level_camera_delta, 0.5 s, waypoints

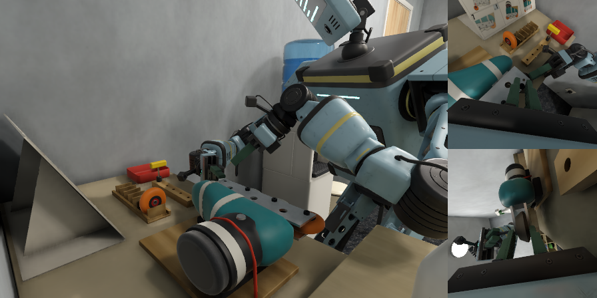R -6 281 698, 39 0 -92, -1 100 0, 30. L 37 195 647, -67 72 21, 29 -1 96, 12. Base. Camera 357, 0 25 97, 100 -1 0

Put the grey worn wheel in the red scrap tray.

R502499497501500499470 L500500500500500500488 B500500500
